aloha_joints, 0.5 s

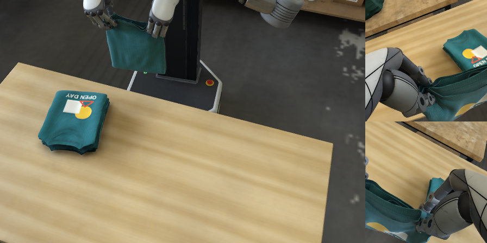R joints 96 65 -72 137 82 -75 104, 514 -67 1113, -20 25 -95, 98 -1 -21, 2, tips 16 37 136, 26 54 136, 8 58 137, -11 47 129. L joints 74 53 -42 136 78 -99 100, 514 72 1114, -20 -25 -95, -98 0 21, 0, tips 18 -46 133, 26 -61 136, 7 -60 137, -12 -55 129. Torso joints 689. Base. Camera 1430 368 1908, -58 -13 -80, -22 98 0
[1.285, 0.917, -0.741, 2.381, 1.367, -1.734, 1.740, 0.00, 0.018, -0.046, 0.133, 0.026, -0.061, 0.136, 0.007, -0.060, 0.137, -0.012, -0.055, 0.129, 1.678, 1.130, -1.252, 2.397, 1.429, -1.310, 1.816, 0.02, 0.016, 0.037, 0.136, 0.026, 0.054, 0.136, 0.008, 0.058, 0.137, -0.011, 0.047, 0.129, 0.689, 0.000, 0.000, 0.000]

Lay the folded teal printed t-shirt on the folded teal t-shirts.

[1.285, 0.919, -0.740, 2.382, 1.369, -1.735, 1.741, 0.00, 0.022, -0.080, 0.114, 0.020, -0.036, 0.124, 0.006, -0.045, 0.129, -0.012, -0.054, 0.129, 1.680, 1.130, -1.251, 2.398, 1.431, -1.311, 1.817, 0.00, 0.023, 0.085, 0.112, 0.018, 0.030, 0.124, 0.005, 0.041, 0.128, -0.011, 0.046, 0.128, 0.689, 0.062, -0.135, 0.064]
